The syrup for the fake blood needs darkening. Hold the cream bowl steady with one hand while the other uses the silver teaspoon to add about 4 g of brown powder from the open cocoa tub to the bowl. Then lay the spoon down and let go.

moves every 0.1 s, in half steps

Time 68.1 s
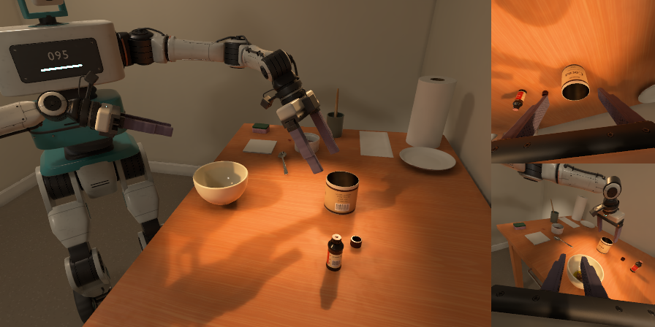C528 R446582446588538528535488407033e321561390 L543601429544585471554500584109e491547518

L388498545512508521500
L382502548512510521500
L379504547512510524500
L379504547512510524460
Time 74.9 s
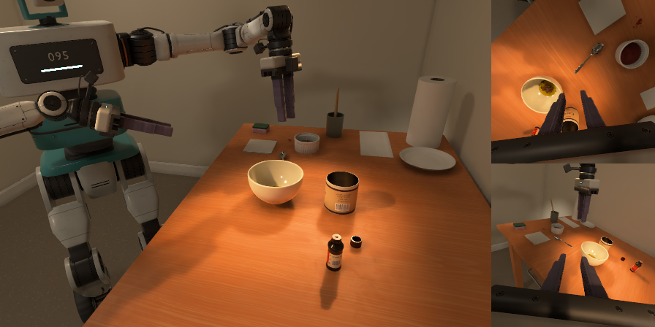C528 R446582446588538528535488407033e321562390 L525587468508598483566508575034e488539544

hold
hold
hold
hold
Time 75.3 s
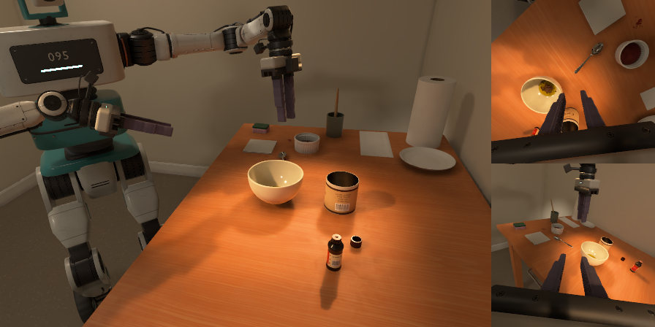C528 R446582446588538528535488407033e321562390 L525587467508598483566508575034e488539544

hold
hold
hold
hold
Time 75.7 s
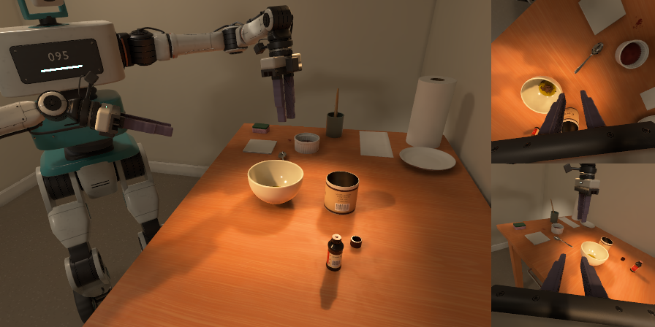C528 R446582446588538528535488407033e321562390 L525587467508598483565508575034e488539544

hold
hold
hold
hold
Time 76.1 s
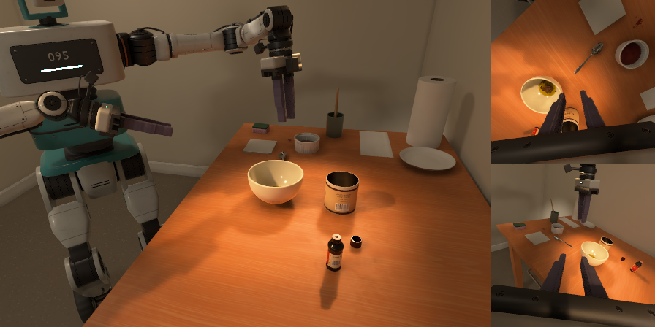C528 R446582446588538528535488407033e321562390 L525587467508598483566508575034e488539544

hold
hold
hold
hold
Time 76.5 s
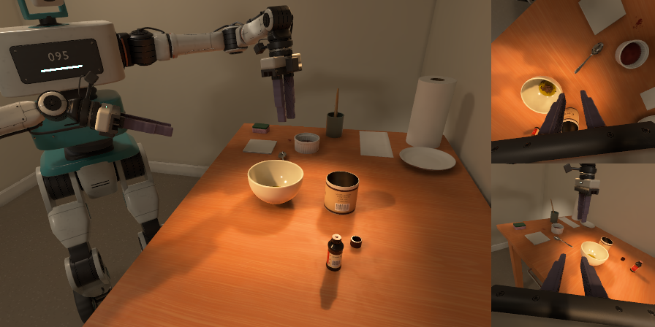C528 R446582446588538528535488407033e321562390 L525587467508598483566508575034e488539544

done
